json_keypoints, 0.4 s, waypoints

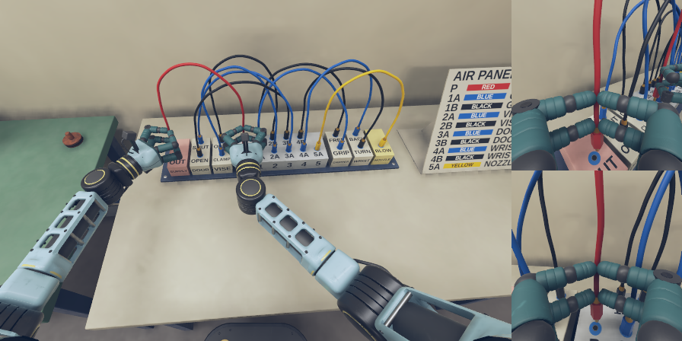R 628 36 138, 99 11 -5, 11 -99 4, 0, tips 19 -7 109, 19 8 109, -19 9 109, -19 -10 109. L 611 224 138, 81 -59 -4, -59 -81 4, 0, tips 19 8 109, 19 -8 109, -19 -9 109, -19 9 109. Base. Head 0 54. Camera 126 2 643, 58 0 -81, 0 -100 0
{"right": {"points": [508.4, 22.4, 144.0, 626.4, 45.8, 137.7, 628.7, 25.9, 138.6], "thumb": [18.6, -7.5, 108.7], "index": [18.6, 8.1, 109.0], "middle": [-18.6, 8.8, 108.8], "ring": [-18.6, -9.5, 108.9]}, "left": {"points": [514.2, 294.3, 143.0, 605.2, 215.6, 138.1, 617.0, 231.8, 137.2], "thumb": [18.6, 7.6, 108.8], "index": [18.6, -8.2, 108.6], "middle": [-18.6, -9.1, 109.1], "ring": [-18.6, 9.4, 109.0]}, "base": [0.0, 0.0, 0.000], "head": [0.001, 0.949]}

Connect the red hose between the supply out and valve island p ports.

{"right": {"points": [507.7, 21.7, 138.0, 625.6, 45.6, 132.7, 628.0, 25.2, 132.9], "thumb": [18.6, -4.4, 106.5], "index": [18.6, 3.0, 105.8], "middle": [-18.6, 3.6, 105.7], "ring": [-18.6, -4.4, 105.7]}, "left": {"points": [512.2, 294.2, 138.0, 603.5, 215.9, 132.9, 615.3, 232.1, 133.5], "thumb": [18.6, 4.5, 106.6], "index": [18.6, -4.1, 105.4], "middle": [-18.6, -3.9, 105.9], "ring": [-18.6, 4.3, 105.8]}, "base": [0.1, 0.0, 0.000]}
